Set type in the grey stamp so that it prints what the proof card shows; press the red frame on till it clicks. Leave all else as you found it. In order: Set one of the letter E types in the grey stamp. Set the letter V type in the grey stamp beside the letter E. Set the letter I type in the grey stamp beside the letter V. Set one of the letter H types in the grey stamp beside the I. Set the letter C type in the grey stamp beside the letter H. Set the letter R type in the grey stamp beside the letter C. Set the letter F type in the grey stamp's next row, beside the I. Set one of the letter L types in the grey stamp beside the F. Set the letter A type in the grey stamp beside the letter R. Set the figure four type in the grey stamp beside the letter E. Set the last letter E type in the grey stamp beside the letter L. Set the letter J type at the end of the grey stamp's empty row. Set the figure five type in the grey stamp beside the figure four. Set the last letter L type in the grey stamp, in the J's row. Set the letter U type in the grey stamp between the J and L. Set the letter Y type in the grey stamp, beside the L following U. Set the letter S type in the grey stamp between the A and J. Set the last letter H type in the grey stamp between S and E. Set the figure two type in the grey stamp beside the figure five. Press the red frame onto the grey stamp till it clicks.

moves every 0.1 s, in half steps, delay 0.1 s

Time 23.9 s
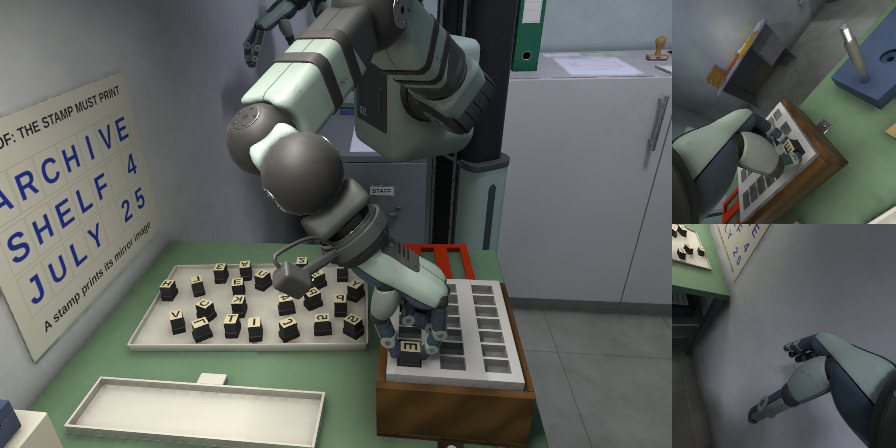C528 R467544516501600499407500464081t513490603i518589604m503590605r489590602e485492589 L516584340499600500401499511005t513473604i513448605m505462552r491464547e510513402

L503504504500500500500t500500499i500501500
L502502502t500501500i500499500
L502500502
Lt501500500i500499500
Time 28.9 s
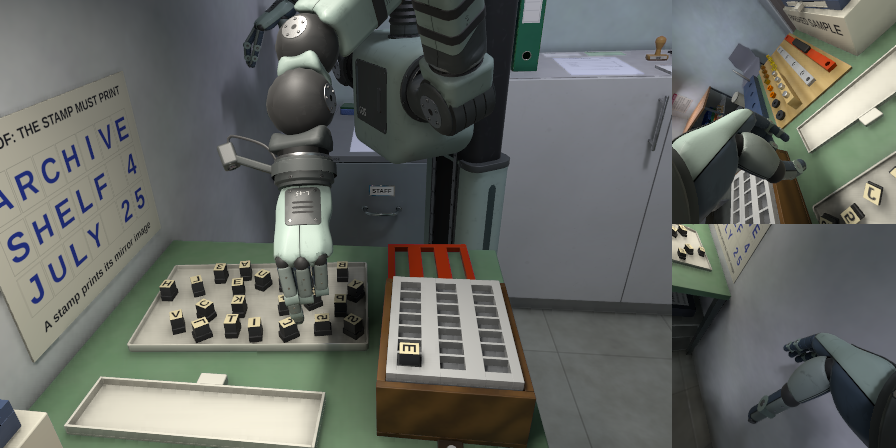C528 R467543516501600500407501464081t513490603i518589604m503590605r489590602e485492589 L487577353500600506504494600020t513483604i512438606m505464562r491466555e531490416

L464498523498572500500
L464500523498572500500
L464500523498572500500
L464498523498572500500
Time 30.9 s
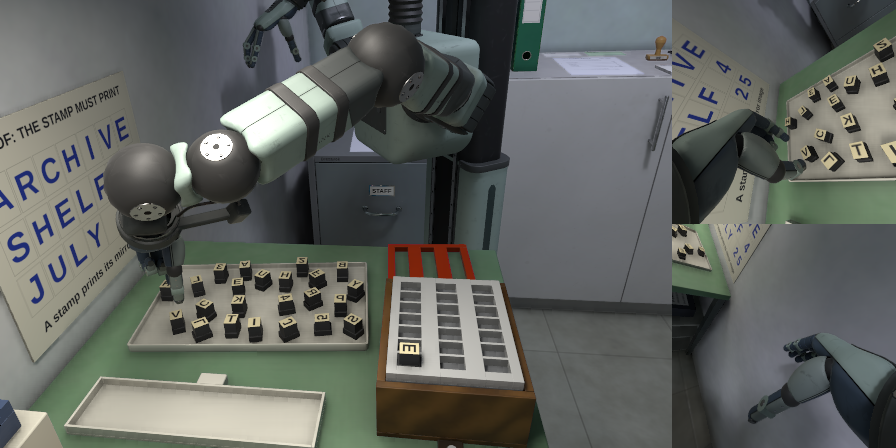C528 R467544515501600500407501464081t513490603i518589604m503590605r489590602e485492589 L446589376500600500544500410020t513483604i512438606m505464562r491466555e514526393

L496526509500516500500
L499510506
hold
hold
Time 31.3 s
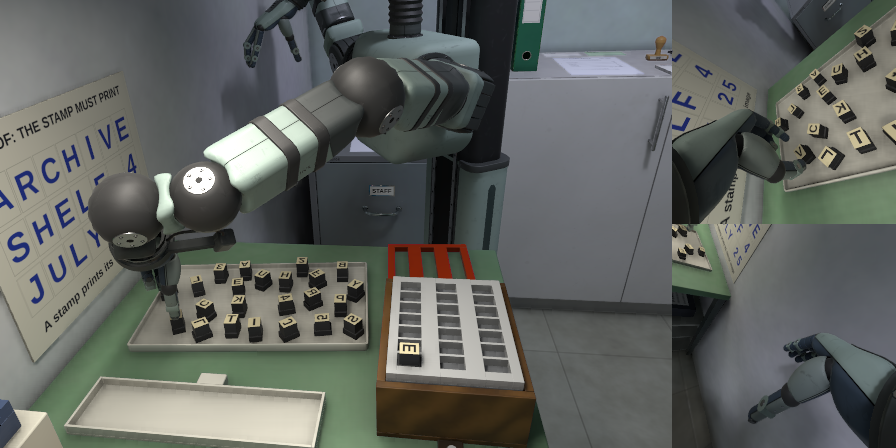C528 R468543516501600500407500464081t513490603i518589604m503590605r489590602e485492589 L444594377500600500533500406020t513483604i512438606m505464562r491466555e508535393

hold
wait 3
L500508502t500498500i500505500
L498520502t500494500i500508500
L498524502t500491500i501510500
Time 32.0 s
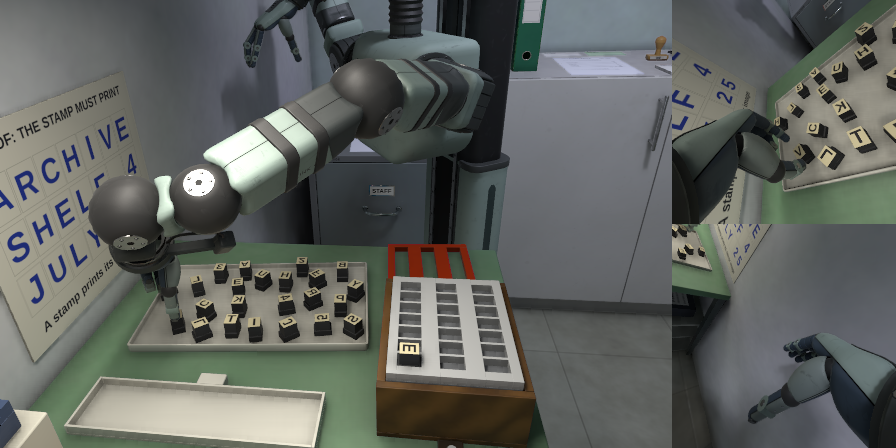C528 R468543516501600500407500464081t513490603i518589604m503590605r489590602e485492589 L444596377500600500534500406018t513482604i512440606m505464562r491466555e508535393

L500522500500502500500t500490500
L502514502t500498500i500503499
Lt500498499i500506498r500500499
Lt500494498i501510497m500500498r500500497
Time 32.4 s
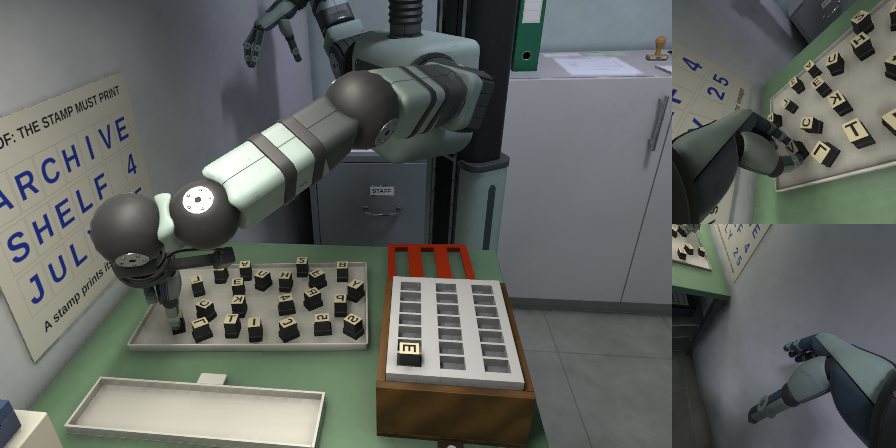C528 R467543516501600500407500464081t513490603i518589604m503590605r489590602e485492589 L444599376500600500533500406008t513476604i513447605m505464562r491466555e507539393

Lt501491497i502511496m500500497
Li502510497r500500498
L502498502t501490497i502510497m500500497r500500498
L502488502r500500498
L502474502500498500500m500500497r500500498
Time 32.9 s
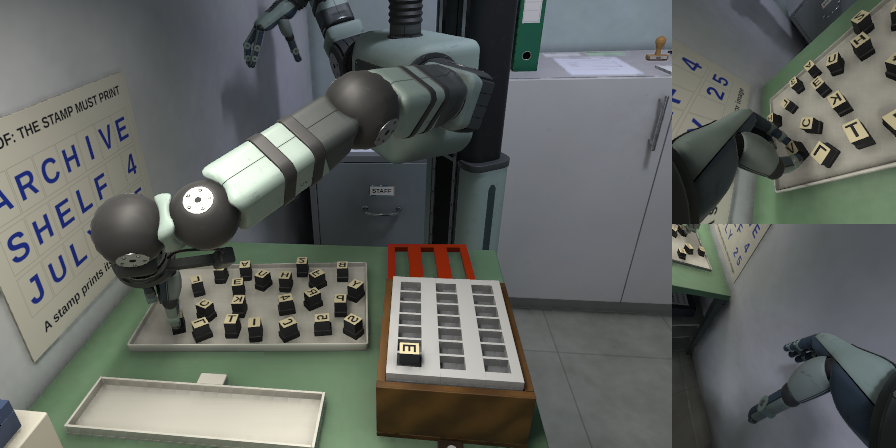C528 R467544516501600500407500464081t513490603i518589604m503590605r489590602e485492589 L444599377500600500533500406006t513475604i514449605m506464558r491466552e507539393

L508450499r500500498
L516426497500494500500
L534412488500486500500m500500498r500499498
L555412480500478500500
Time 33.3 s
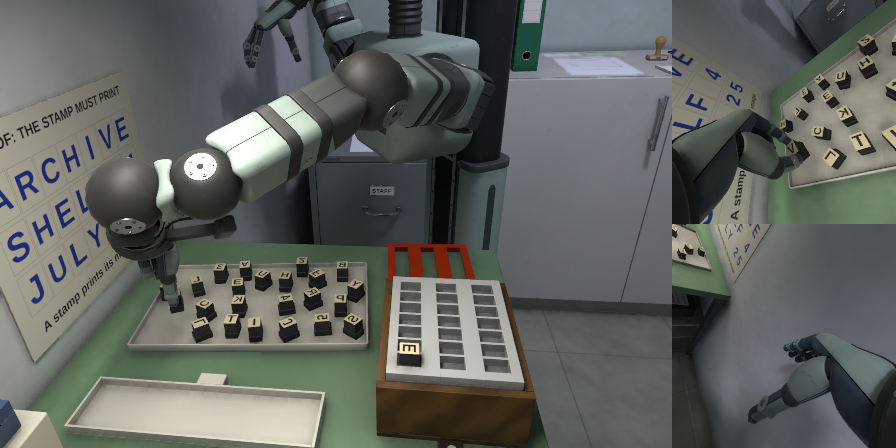C528 R467544515501600500407501464081t513490603i518589604m503590605r489590602e485492589 L446588376500600500536500407006t513475604i514449605m506464556r491466549e509533393

L577428468500468500500
L594450459500458500500m500499498r500499499
L606474454500454500500
L609488454500452500500
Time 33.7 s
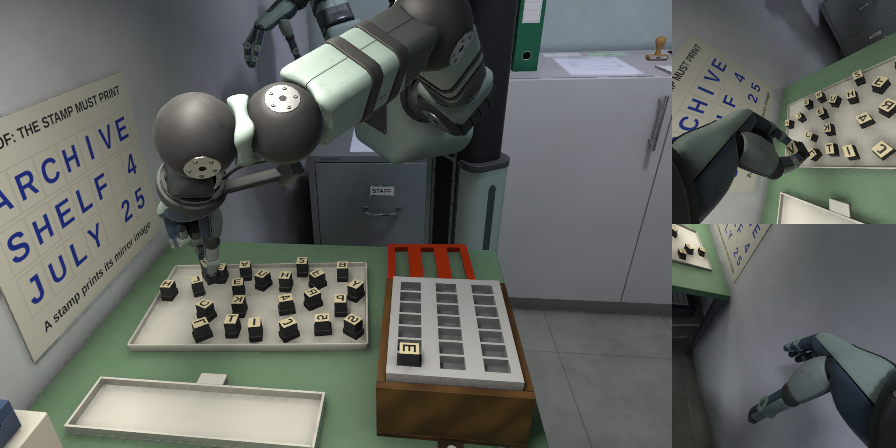C528 R468543516501600500407501464081t513490603i518589604m503590605r489590602e485492589 L463575368500600500559500419007t513475604i514449605m506463553r491465548e526516391

L609494454500452500500
L609498452500452500500e586464517
L609498452500452500500
L609498454500454498500e563476521
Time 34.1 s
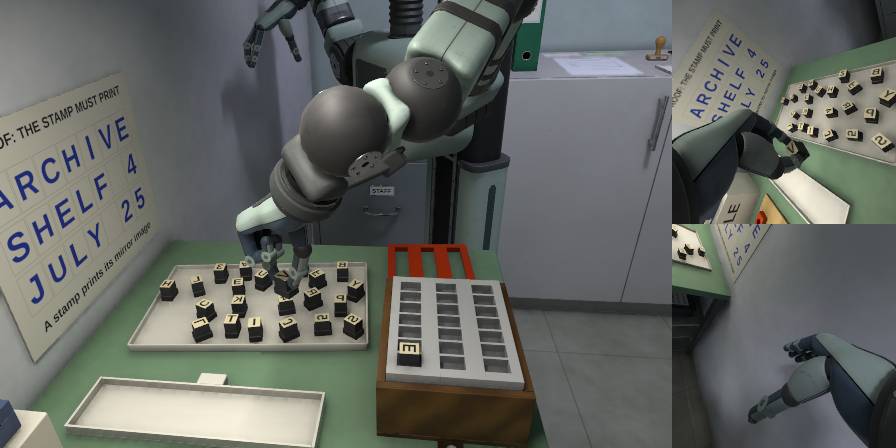C528 R467544515501600500407501464081t513490603i518589604m503590605r489590602e485492589 L486574358500600501584501445007t513475604i514449605m506463553r491464547e545506394

L608498454500454498500e538478521
L600498457498456500500e519484517
L585498466500464500500e508490511
L566502474500472498500e503498504
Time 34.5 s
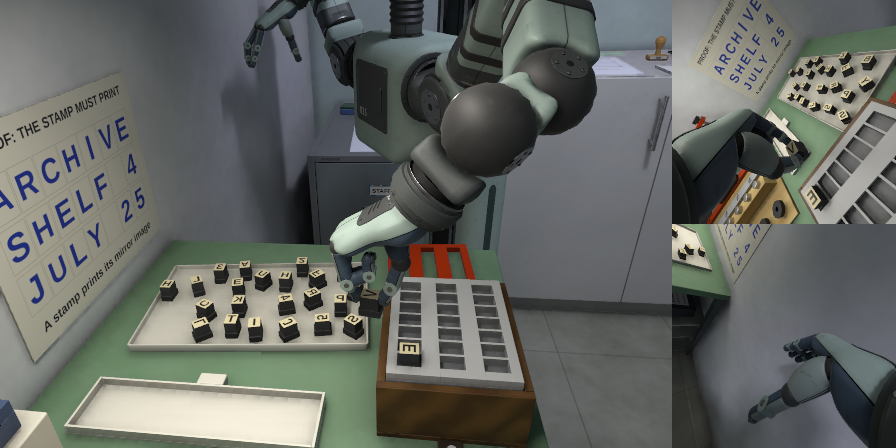C528 R468544515501600500407500464081t513490603i518589604m503590605r489590602e485492589 L508574348499600500597501475007t513475604i514449605m506463553r491464547e555501398

L542506482500482498500e500502498
L523510492500490500500t502490498i501510497e497504496
hold
hold
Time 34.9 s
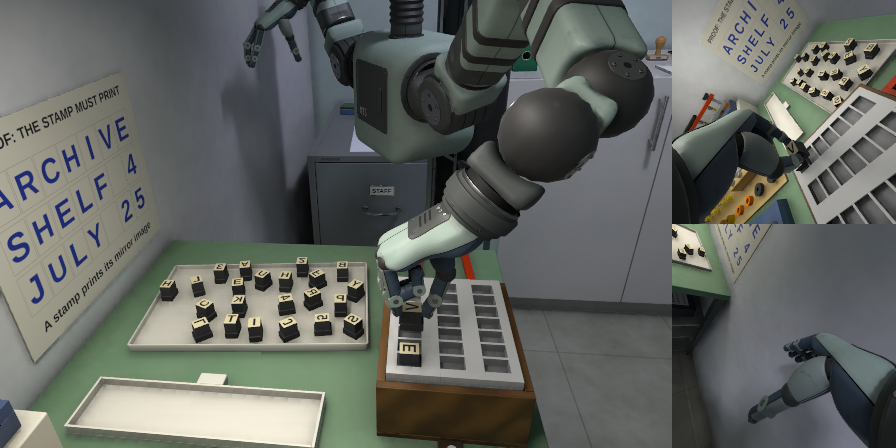C528 R467543515501600500407500464081t513490603i518589604m503590605r489590602e485492589 L516576344500600500599500487007t513475604i513449605m506463553r491464547e556501399

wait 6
L501498504
hold
hold
hold
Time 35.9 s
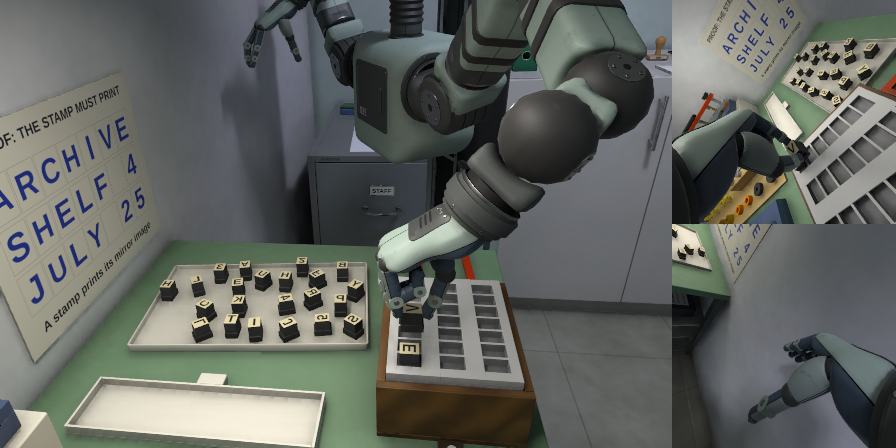C528 R467543515501600500407500464081t513490603i518589604m503590605r489590602e485492589 L515576345500600500599500487007t514475604i513449605m506463553r491464547e556501399

L500500500498504500500
L498502500498506500500
L498504500e488508490
L498506502500502500500e484508491
L501510504e486508492
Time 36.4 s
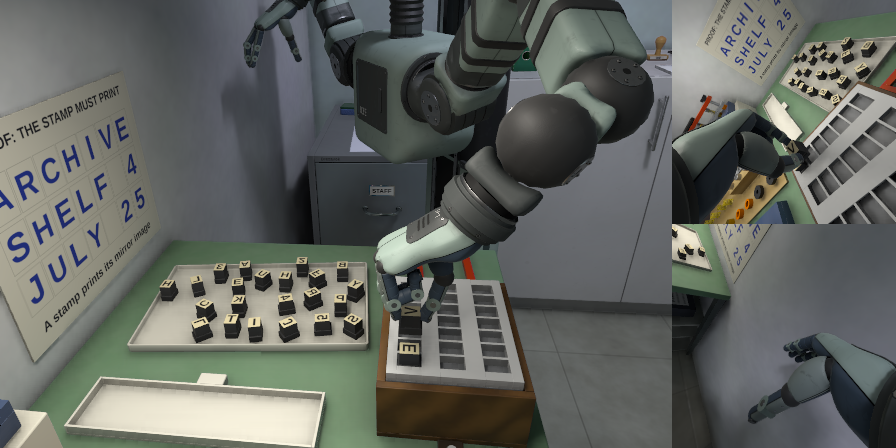C528 R468543515501600500407500464081t513490603i518589604m503590605r489590602e485492589 L515577344500600500599500484007t514475604i513449605m506463553r491464547e555502398

L501512504e489506494
L500512502e489506494
L502512502e488508492
L502510502e489508494
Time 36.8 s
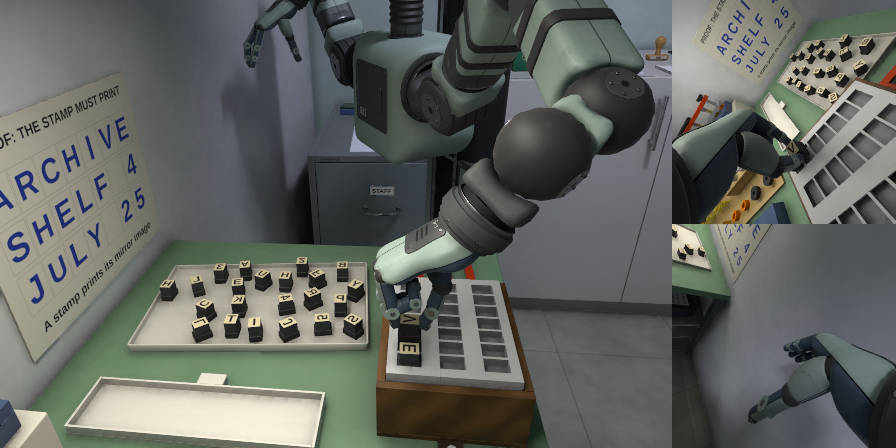C528 R467543515501600500407500464081t513490603i518589604m503590605r489590602e485492589 L515580344500600500599500484007t514475604i513449605m506463553r491464547e552503396

L501508504e491506494
L501506504e491506494
L501506504e489506494
Le491506494
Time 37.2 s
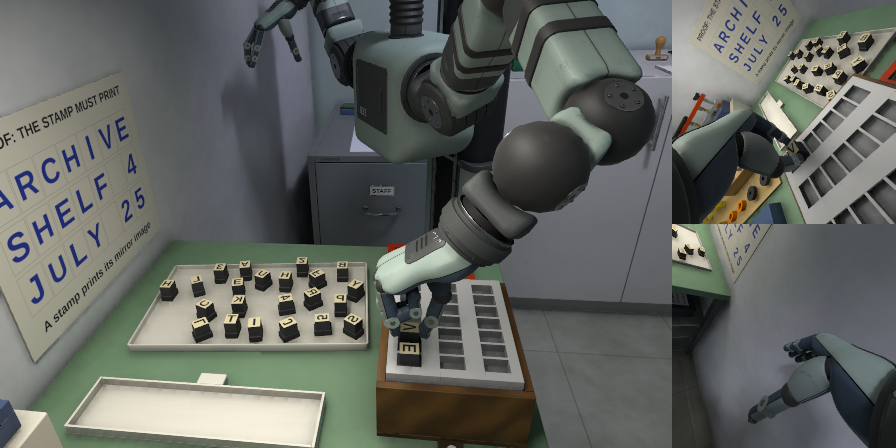C528 R467543515501600500407500464081t513490603i518589604m503590605r489590602e485492589 L515582344500600500599500484007t514475604i513449605m506463553r491464547e550505395

hold
hold
L500506502t501487496i502513496
L500508502t502479492i504521491m500500501
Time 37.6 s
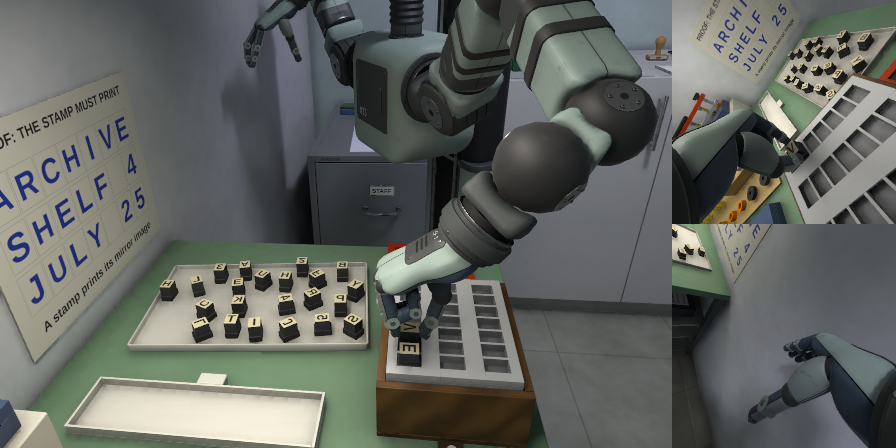C528 R468543516501600500407500464081t513490603i518589604m503590605r489590602e485492589 L515582344500600499599500484007t514475604i513449605m506463553r491464547e548505395

L503512504t503474489i505525488
L503514504t503473489i505526488
L501516504m500500499
L501518504
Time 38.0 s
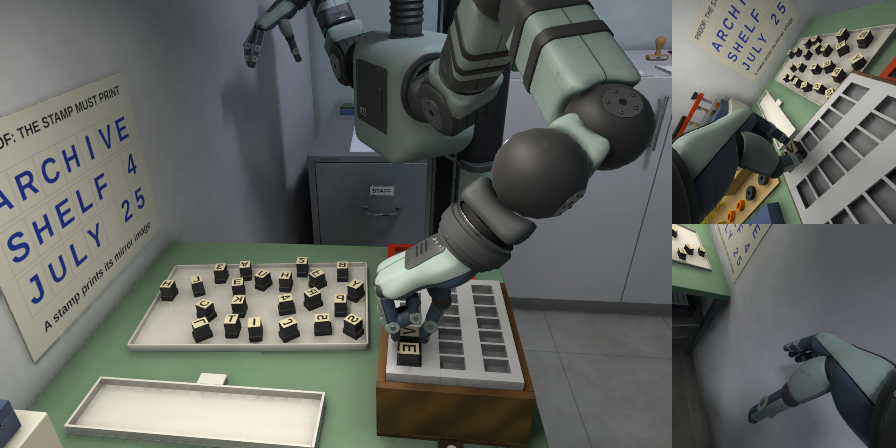C528 R467544516501600500407500464081t513490603i518589604m503590605r489590602e485492589 L515583344500600499599500484006t513474604i513449605m506463553r491464547e548506394

L503514504t503474489
L503516504t503475489i505524488
Lt503476490i504523489
hold
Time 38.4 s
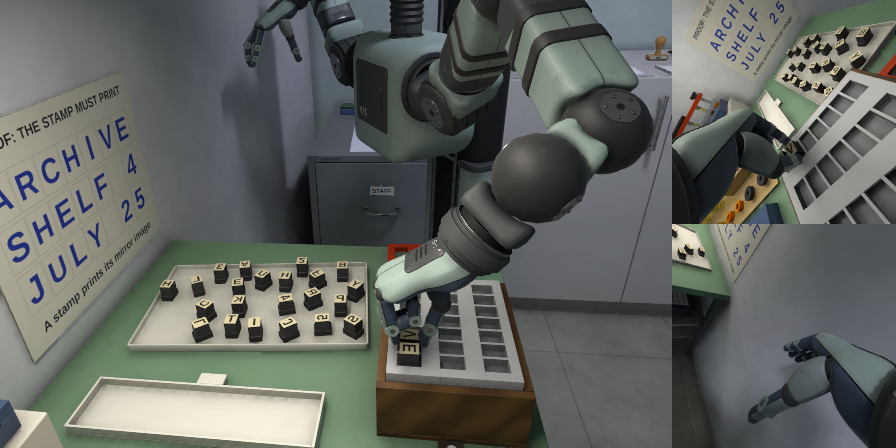C528 R468544516501600500407500464081t513490603i518589604m503590605r489590602e485492589 L515584344500600499599500484006t513475604i514450605m506463552r491464547e548506394

Lt504475490i505524489
Lt504474489i504525488
L503514504t502480493i503519492
L502508502500500500500t501493498i502507498
L500502502t500501500i499500500
L501500504i499499500
Lt499500500
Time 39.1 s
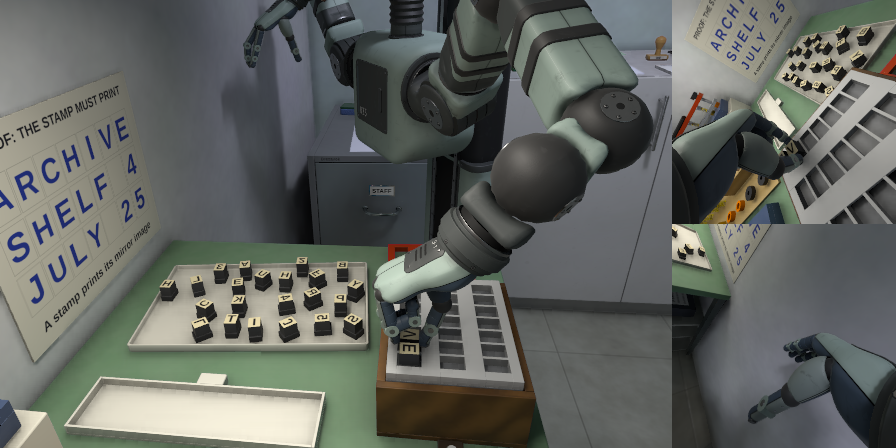C528 R467544516501600500407500464081t513490603i518589604m503590605r489590602e485492589 L515584344500600498599500484008t513476604i514449605m506463552r491464547e548506394

Lt499500500i500499500
L503496504t500502500i500497500
L503486504t500506500i499491500m500501503r500501502
L499474504498502500500t500508500i499490500m500501506r500501504
L491464508498508500500t500504500i499493500m500501507r500502505
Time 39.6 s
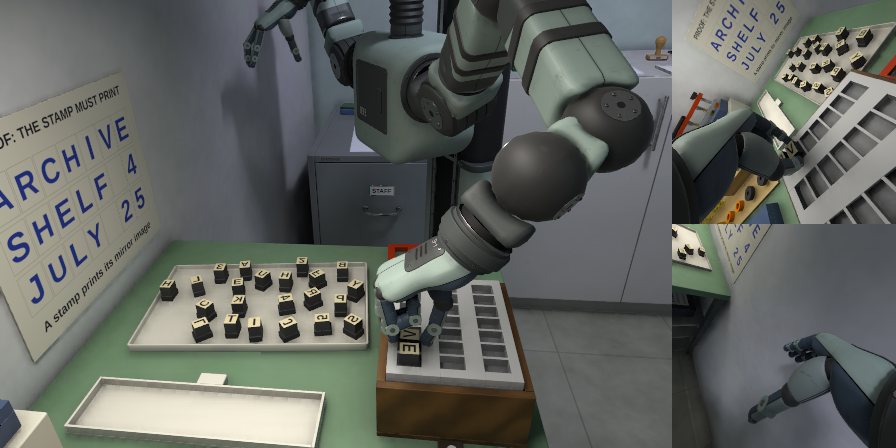C528 R467543515501600500407501464081t513490603i518589604m503590605r489590602e485492589 L515584344500600499599500484013t513480604i514445605m506463553r491465548e548505395

L481462516500518500500m500500505r500501505
L458474528502534500500m500499504
L438490540502550498500r500500503
L423500548500564498500
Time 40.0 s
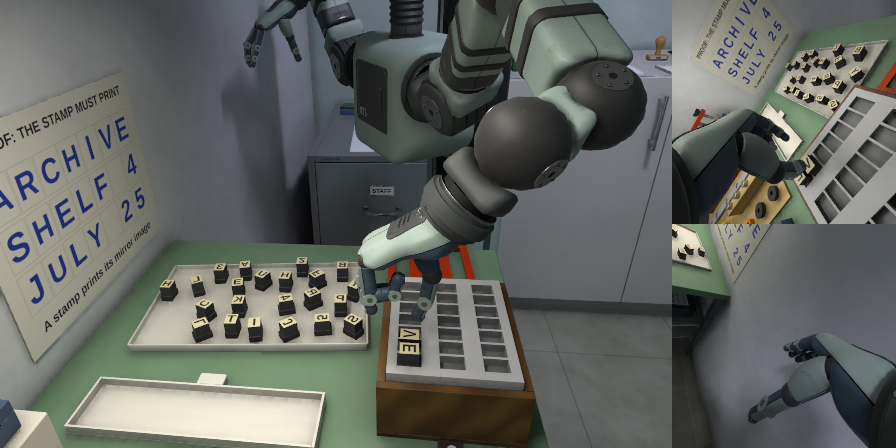C528 R468543516501600500407500464081t513490603i518589604m503590605r489590602e485492589 L510577347499600499595500470020t512484604i513438605m506464560r491466554e548504395

L412502555500572500500
L409506557500574500500
L411516557500574498500
L413534557500572498500e441564476
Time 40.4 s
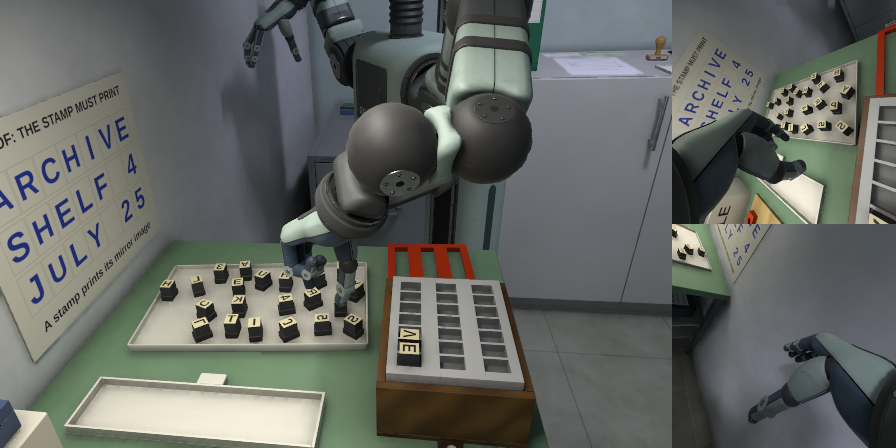C528 R467543515501600500407500464081t513490603i518589604m503590605r489590602e485492589 L492577358500600499569500427021t512484604i513438605m506463562r491466556e539513390

L414550554502568500500e434562486
L429558545502558502500e435556498
L448558536500544502500
L470542524500526502500
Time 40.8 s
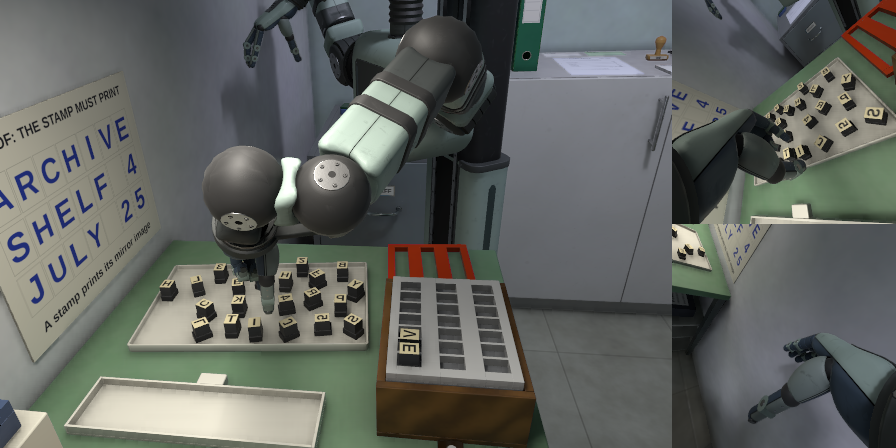C528 R467543515501600500407500464081t513490603i518589604m503590605r489590602e485492589 L476586367501600500530500405021t512484604i513438605m506463562r491466556e526526387

L486524513500510500500
L497510505
hold
hold
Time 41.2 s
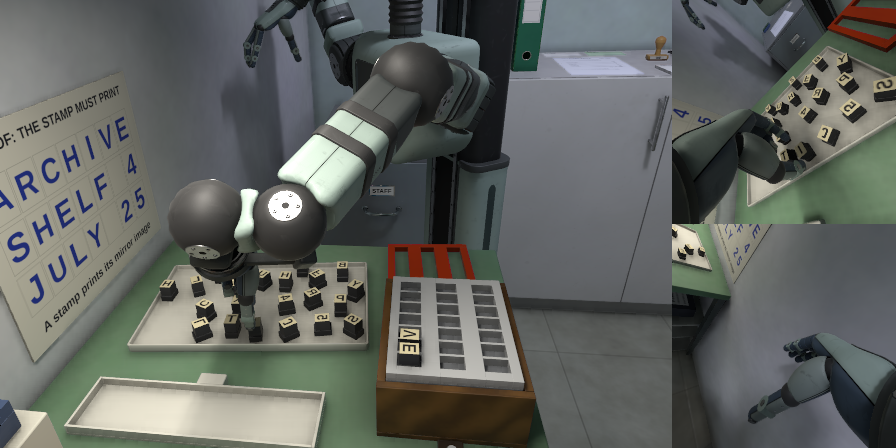C528 R468543515501600500407500464081t513490603i518589604m503590605r489590602e485492589 L470594371501600500514500401021t512484604i513438605m506463562r491466556e521531387

hold
hold
L503498504
hold
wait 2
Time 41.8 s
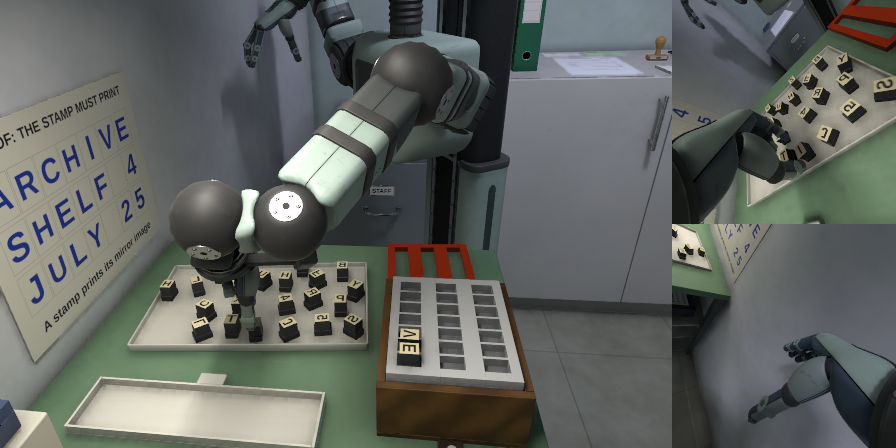C528 R467543515501600500407500464081t513490603i518589604m503590605r489590602e485492589 L470594371501600500515500401021t512484604i513438605m506463562r491466556e521531387

L503508506500506502500t500497501i500504500
L503518508500510502500t500494501i500507500
L503524508498508500500t500491500i500510500
L503522504t500494500i500506500
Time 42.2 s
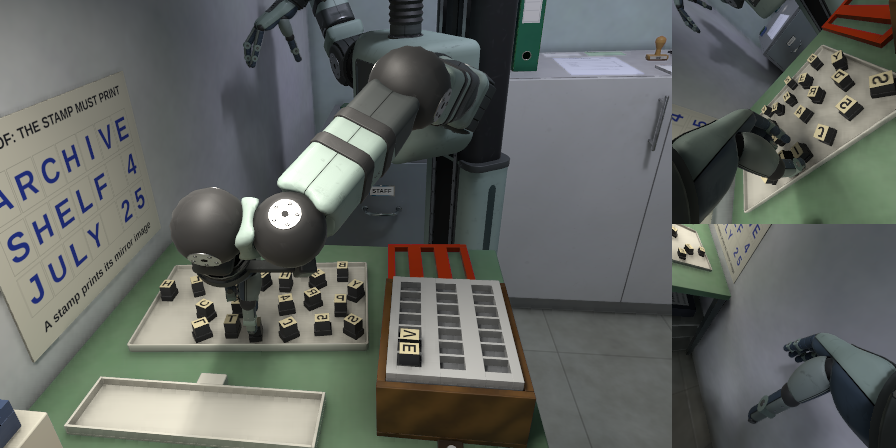C528 R467543515501600500407500464081t513490603i518589604m503590605r489590602e485492589 L470597371500600500510500401015t512480605i513442606m506463562r491466556e520532387

L503512504t500495500i500506500
Lt500500499i500502500
Lt501496498i501506498r500500499
L500500502t501491497i502510496m500500498r500500497
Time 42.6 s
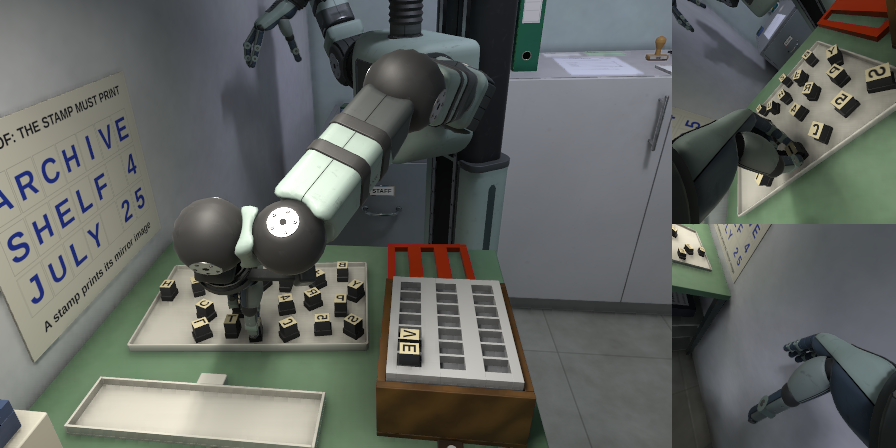C528 R467543516501600500407500464081t513490603i518589604m503590605r489590602e485492589 L471599372500600499509499400009t512476605i513447606m506463562r491466556e519532388

Lt501488497i502511496m500500497
L502496502r500500498
L502486502m500500497r500500498
L502474502r500500498
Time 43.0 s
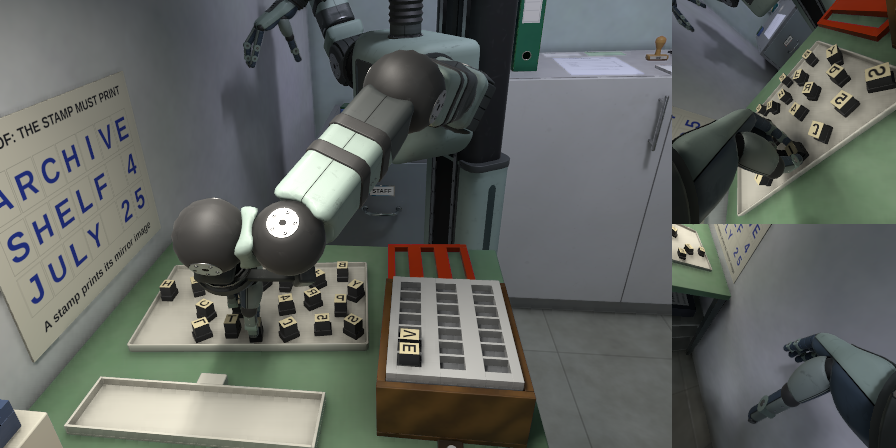C528 R467544515501600500407500464081t513490603i518589604m503590605r489590602e485492589 L471599371500600499509499400007t513475604i513449605m506463559r491466553e519533388

L506450501500496500500m500500497r500500498
L514428497500490500500
L531414490500476500500m500500498r500500498e549442503
L549416481500460500500m500500498r500499498
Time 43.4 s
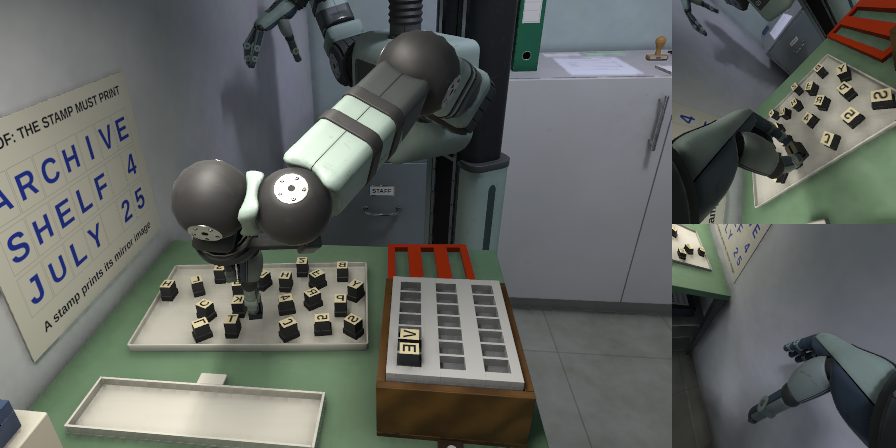C528 R467544515501600500407501464081t513490603i518589604m503590605r489590602e485492589 L472588371500600500515500401007t513475604i513449605m506463556r491466550e522528388

L568436471500446502500
L579460465500434500500m500500498r500499498
L585480462500428500500
L587490462500428500500
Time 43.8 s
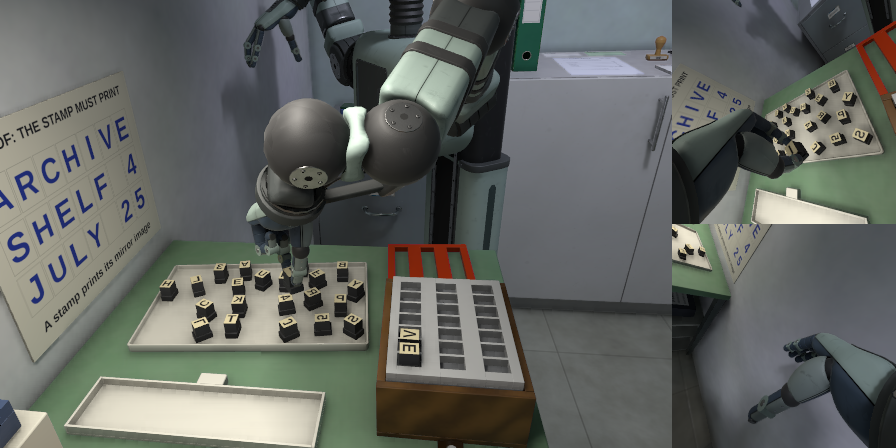C528 R468543515501600500407500464081t513490603i518589604m503590605r489590602e485492589 L487576364500600500555500416007t513475604i513449605m506463554r491465548e537513390

L588496460500428500500
L588498460500428500500r500499499e532460531
L583500463500432500500e513470524
L573498466500438500500e497480519
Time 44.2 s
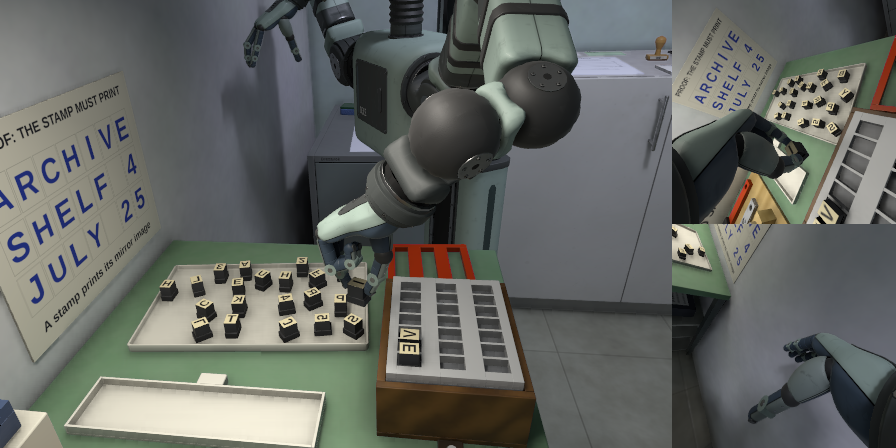C528 R468543515501600500407500464081t513490603i518589604m503590605r489590602e485492589 L505576355499600500590500456007t513475604i513449605m506463553r491464547e546503397

L557500475500454500500e496486513
L538504485500470500500e501492508
L519512492500484498500
L508522499500494498500
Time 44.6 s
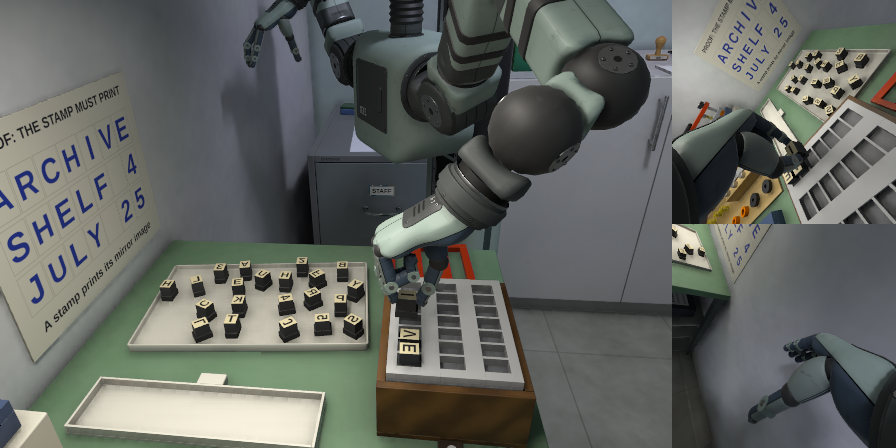C528 R467544515501600500407500464081t513490603i518589604m503590605r489590602e485492589 L516577350499600500599500485007t513475604i513449605m506463553r491464546e547499400

L502520502
L500514502
L498506502
hold
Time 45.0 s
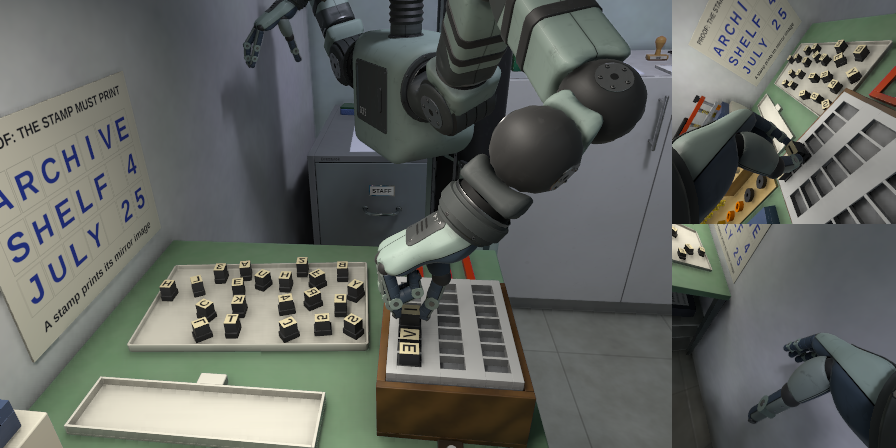C528 R467544515501600500407501464081t513490603i518589604m503590605r489590602e485492589 L516581350500600500599500487007t513475604i513449605m506463553r491464546e546500399

L501498504
hold
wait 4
L500500500497502507500
L500500500494504509500
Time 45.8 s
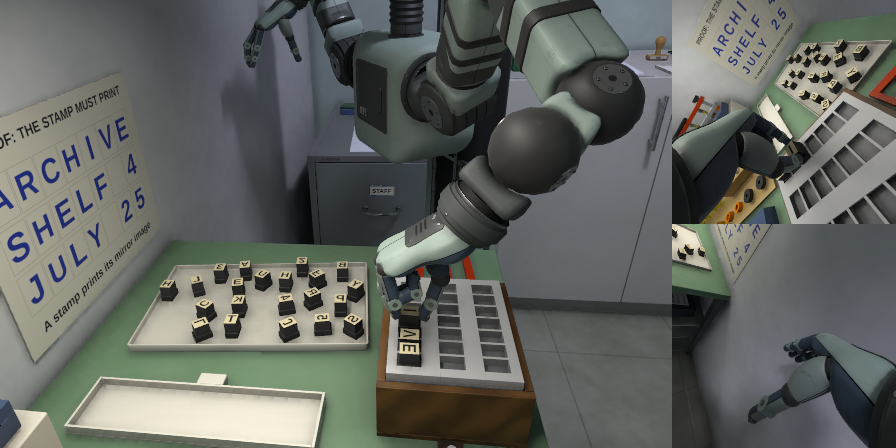C528 R467543515501600500407500464081t513490603i518589604m503590605r489590602e485492589 L516581350500600500599500486007t513475604i513449605m506463553r491464546e545500399

L502502500495504507500
hold
L500502502
L500506502
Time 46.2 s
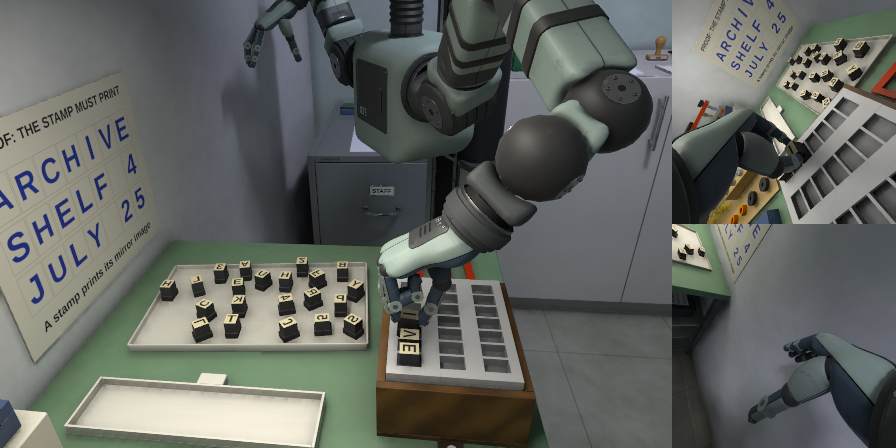C528 R468543515501600500407500464081t513490603i518589604m503590605r489590602e485492589 L516581349496600497599504484007t513475604i513449605m506463553r491464546e547501398

L501508504
L503508504
L502508502
Lt502489497i501509497
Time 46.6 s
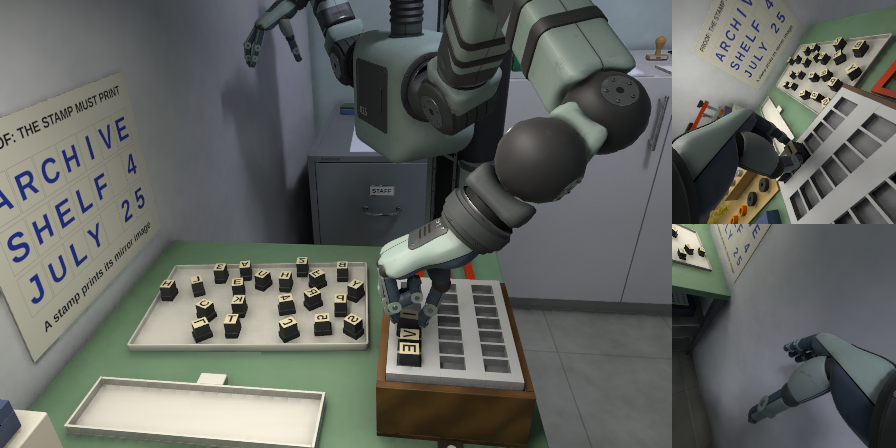C528 R468543516501600500407500464081t513490603i518589604m503590605r489590602e485492589 L516582349495600497599504484007t512475604i513449605m506463553r491464546e547501398

hold
L502508502
hold
hold
L500502502
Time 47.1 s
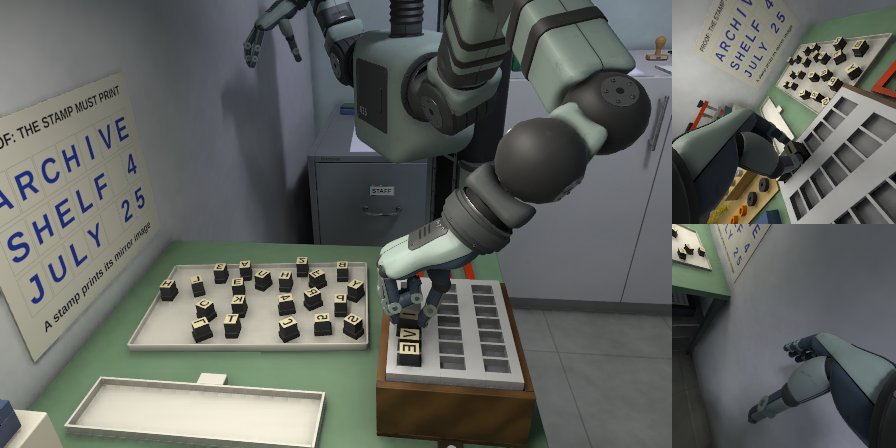C528 R468544516501600500407500464081t513490603i518589604m503590605r489590602e485492589 L516582349495600497599504484007t513475604i513449605m506463553r491464546e547502398

L500496502500500500500
L500492502
L503490504
L503490504
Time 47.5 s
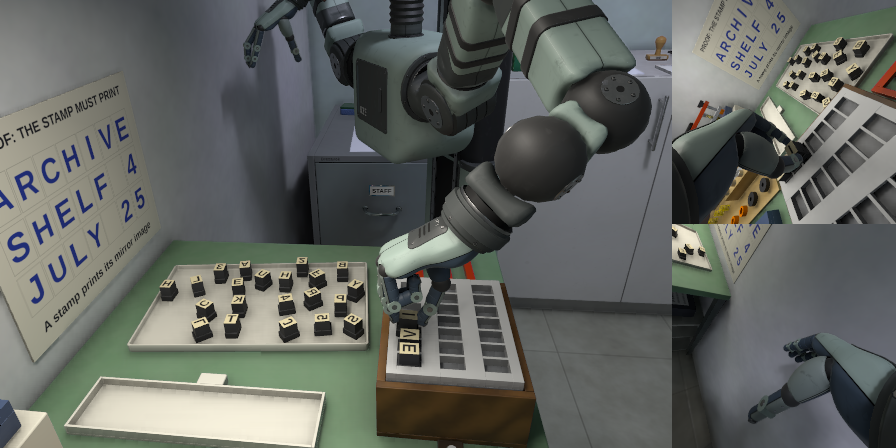C528 R467544515501600500407501464081t513490603i518589604m503590605r489590602e485492589 L515582349495600497599504484007t513475604i513449605m506463553r491464546e547501398

hold
L500496502
hold
hold
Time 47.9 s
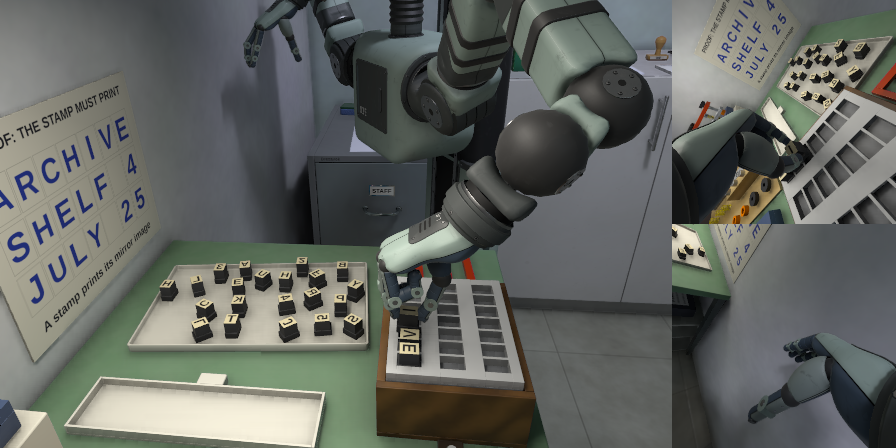C528 R468543516501600500407500464081t513490603i518589604m503590605r489590602e485492589 L516580349495600497599504484007t513475604i513449605m506463553r491464546e547501399

hold
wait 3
L503500504503500495500
L505500503506498489500
L505500503504498491500
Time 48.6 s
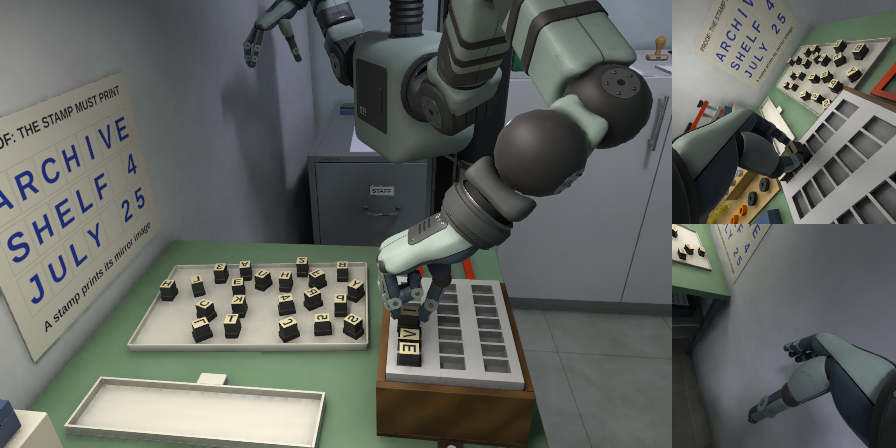C528 R468543515501600500407500464081t513490603i518589604m503590605r489590602e485492589 L516581349498600498599502484007t513475604i513449605m506463553r491464546e547501399

L503500504501500496500
hold
hold
L500500502
L500504502
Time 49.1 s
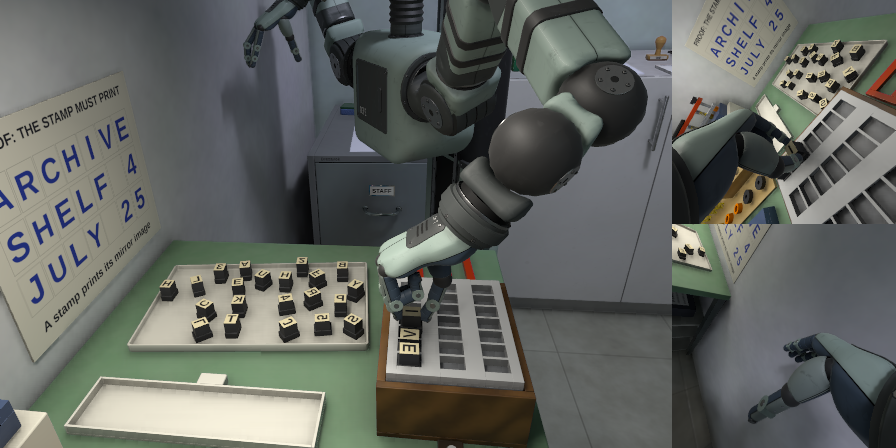C528 R468543515501600500407500464081t513490603i518589604m503590605r489590602e485492589 L516581349501600500599499484007t513475604i513449605m506463553r491464546e546501399

L500506502
L500506502
L501504504
hold
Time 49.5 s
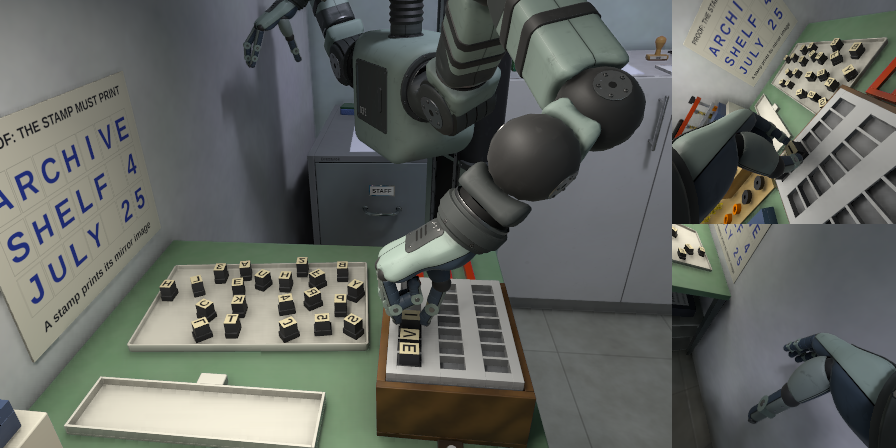C528 R467543515501600500407500464081t513490603i518589604m503590605r489590602e485492589 L516582349501600500599499484007t513475604i513449605m506463553r491464546e545501398

L502502502
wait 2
L502504502t501487496i502513496r500500501
L502508502t503478492i504521492
L502512502t503474489i505525488
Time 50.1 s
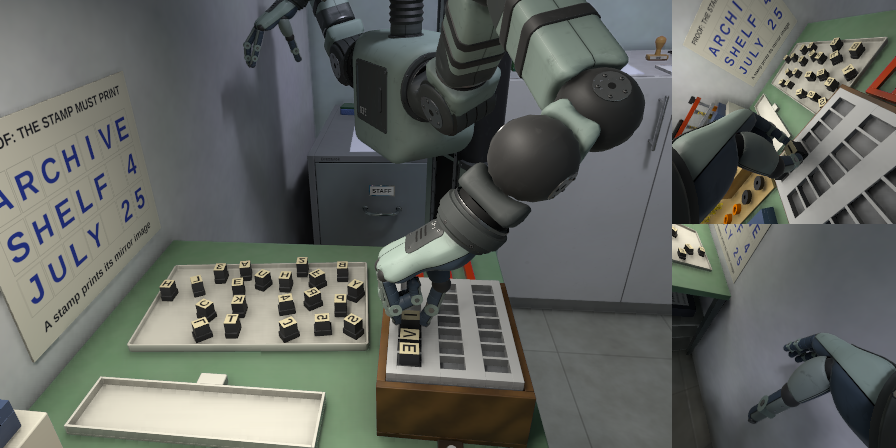C528 R467544516501600500407500464081t513490603i518589604m503590605r489590602e485492589 L516582349501600499599499484006t513475604i513449605m506463553r491464547e545502398

L503514504t503474489i505526488
L503516504
L502520502502500500500
L502520502i505526487
